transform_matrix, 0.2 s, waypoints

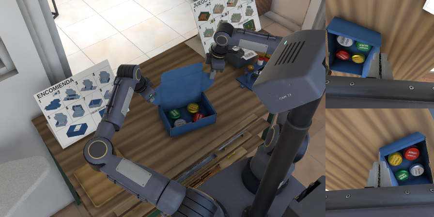R 506 -267 174, 11 7 -99, -81 59 -5, 2. L 578 5 148, 8 -41 -91, 100 8 5, 2. Base. Camera -222 480 1150, 55 -36 -76, -59 -81 -3
right matrix: -0.579 -0.808 0.113 0.506 -0.806 0.588 0.074 -0.267 -0.126 -0.048 -0.991 0.174; gripper: 0.002
left matrix: -0.052 0.996 0.076 0.578 0.911 0.078 -0.405 0.005 -0.409 0.048 -0.911 0.148; gripper: 0.002
base: 0.000 0.000 0.000

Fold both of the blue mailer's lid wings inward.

right matrix: -0.779 -0.606 0.162 0.495 -0.607 0.793 0.048 -0.257 -0.157 -0.061 -0.986 0.173; gripper: 0.000
left matrix: -0.306 0.928 0.213 0.561 0.845 0.367 -0.388 0.003 -0.438 0.062 -0.897 0.146; gripper: 0.000
